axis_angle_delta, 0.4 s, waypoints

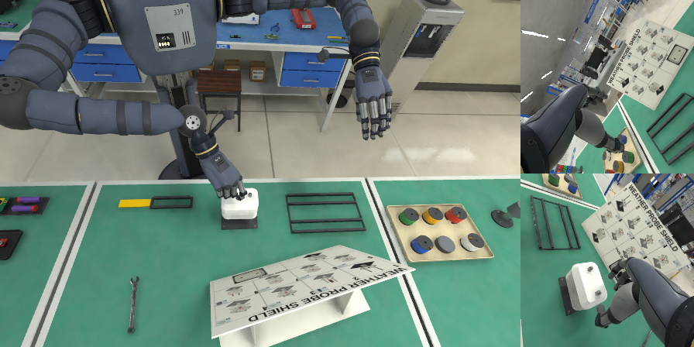R 549 -8 174, 0 -1 -100, 93 36 0, 37, tips 15 11 115, 15 83 118, 6 44 74, -10 40 66, -22 39 59. L 610 347 347, 42 10 -90, -77 56 -30, 92, tips 15 6 124, 21 -101 125, 4 -100 126, -12 -101 122, -27 -97 106. Camera 900 -137 763, -50 32 -80, 45 89 8

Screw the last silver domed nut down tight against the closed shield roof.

right position: 0.1 0.1 -0.4; rotation: 0.01 0.02 1.00 17.7; gripper: 1.4; thumb: 0.2 1.6 -0.9; index: 0.2 -1.8 -1.0; ring: 0.0 0.0 0.0; little: 0.0 0.0 0.0
left position: 0.0 0.0 -0.1; rotation: 0.33 0.60 -0.73 0.3; gripper: 9.1; thumb: 0.0 0.0 0.0; index: 0.0 0.0 0.0; middle: 0.0 0.0 0.0; ring: 0.0 0.0 0.0; little: -0.1 -0.3 -0.1
